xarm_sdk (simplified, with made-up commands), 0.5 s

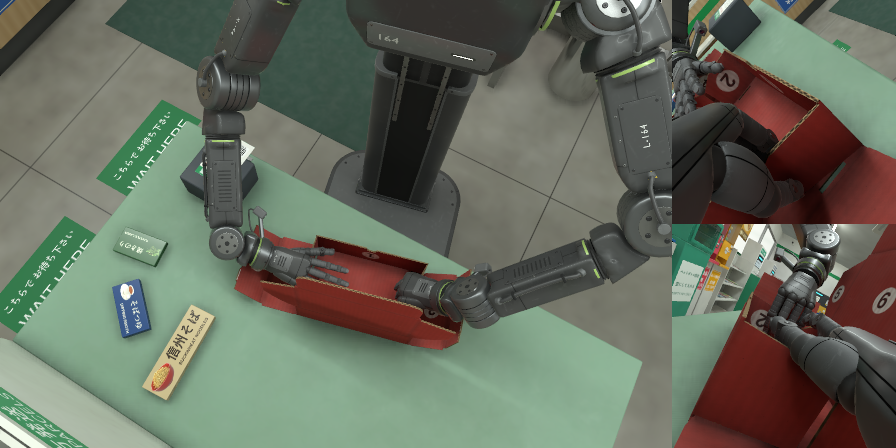R 388 -100 21, -18 53 -83, 21 84 50, 37, tips 53 77 72, 29 123 78, 5 132 82, -20 125 78, -42 107 65. L 385 101 33, 0 0 -100, 21 98 0, 2, tips 12 -33 104, 18 -48 106, 3 -48 106, -10 -41 102, -23 -42 92. Base. Camera 687 18 1080, -36 -10 -93, -29 96 1
right.set_servo_cartesian([388.4, -100.2, 21.4, 149.0, -15.1, 175.2])
right.set_gripper_position(395)
right.move_thumb(53.2, 77.1, 72.2)
right.move_index(28.6, 122.5, 77.8)
right.move_middle(4.5, 131.9, 82.1)
right.move_ring(-19.6, 124.5, 78.2)
right.move_little(-41.5, 106.6, 64.9)
left.set_servo_cartesian([385.0, 100.8, 33.1, 179.8, 0.0, 168.0])
left.set_gripper_position(25)
left.move_thumb(12.2, -33.1, 104.0)
left.move_index(18.0, -47.7, 105.5)
left.move_middle(3.1, -48.4, 106.2)
left.move_ring(-10.4, -41.0, 102.0)
left.move_little(-22.8, -42.5, 91.7)
base.move(0.0, 0.0, 0.0)

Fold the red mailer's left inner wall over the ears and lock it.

right.set_servo_cartesian([384.2, -99.6, 12.0, 148.6, -15.4, 175.3])
right.set_gripper_position(507)
right.move_thumb(61.4, 66.9, 77.5)
right.move_index(28.7, 122.5, 77.8)
right.move_middle(4.6, 131.9, 82.2)
right.move_ring(-19.1, 124.0, 78.9)
right.move_little(-42.2, 107.2, 62.1)
left.set_servo_cartesian([377.9, 116.4, 130.0, 198.9, -3.3, 186.3])
left.set_gripper_position(486)
left.move_thumb(12.5, -7.8, 105.0)
left.move_index(18.1, -71.2, 105.5)
left.move_middle(3.1, -69.5, 105.9)
left.move_ring(-10.5, -69.9, 102.3)
left.move_little(-23.4, -68.1, 91.9)
